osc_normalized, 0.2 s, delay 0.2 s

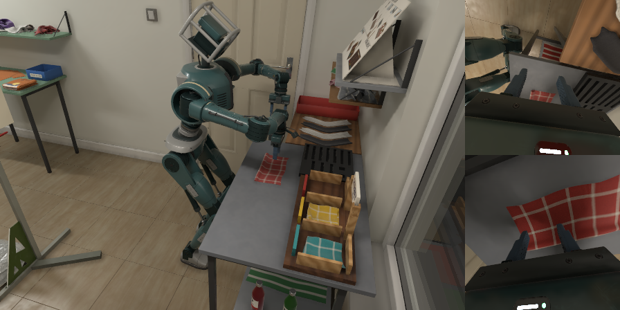R 397 4 811, 0 -1 -100, -4 -100 1, 56. L 347 260 903, 0 -16 -99, 100 1 0, 60. Base. Camera 573 -1355 1629, -24 82 -52, 95 30 2

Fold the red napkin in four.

[-0.006, 0.073, -0.052, 0.001, 0.001, 0.006, -0.02, 0.000, 0.000, 0.000, 0.000, 0.000, 0.000, -0.09, 0.000, 0.000, 0.000]
